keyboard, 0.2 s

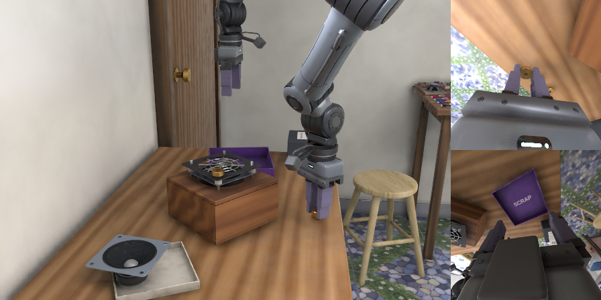R 13 264 1312, 0 100 0, 26 0 97, 94. L 196 456 908, 0 100 0, -48 0 88, 25. Base. Camera 508, -1 33 94, 100 2 0

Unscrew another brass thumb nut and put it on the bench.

L> f22 e3 x25
